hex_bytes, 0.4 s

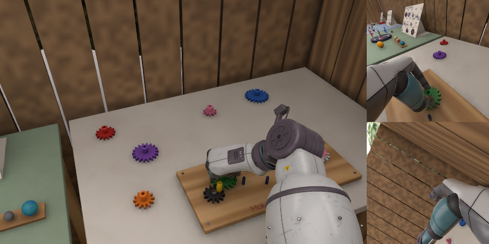R 467 319 706, -99 -10 13, 14 -6 99, 119, tips 21 -14 152, 30 130 154, 6 130 155. L 90 615 568, 1 92 40, 100 0 0, 7, tips 21 -39 153, 24 -77 155, 9 -56 78. Camera 667, -2 62 79, 100 2 0

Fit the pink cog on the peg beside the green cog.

8008008008008008000008008008008008008008008008008AF7FB7517F67FF81ADC57FC85B8037F279A7F780080D876
